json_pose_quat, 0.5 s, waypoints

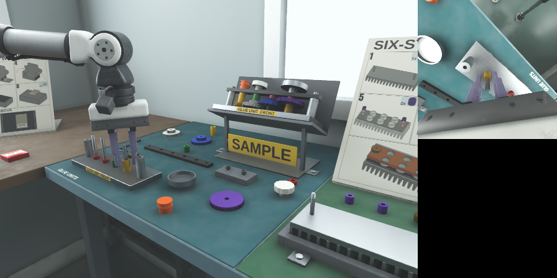R 589 16 42, 0 0 -100, -70 71 0, 23. Base. Camera 165 -443 269, 82 49 -30, 50 -87 -4
{"arm": {"position": [0.589, 0.016, 0.042], "rotation": [0.000, 0.380, -0.925, -0.001], "gripper": 0.023}, "base": [0.000, 0.000, 0.000]}

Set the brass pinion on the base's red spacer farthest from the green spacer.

{"arm": {"position": [0.622, 0.042, 0.101], "rotation": [-0.002, 0.380, -0.925, -0.001], "gripper": 0.039}}
